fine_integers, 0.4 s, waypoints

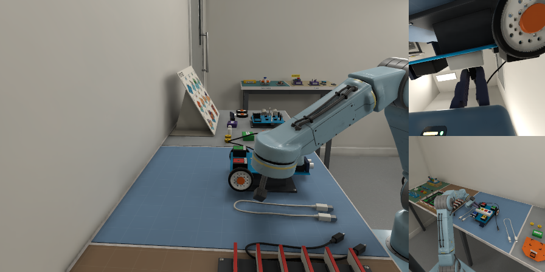R 527 86 100, 0 -93 -37, 100 0 0, 13. Base. Camera 609 837 376, 9 -95 -29, -100 -9 -1
52671,8615,10047,14841,14837,-10091,1348,0,0,0

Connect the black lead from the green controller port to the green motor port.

52813,8623,9944,14822,14838,-10126,2566,-1,3,1
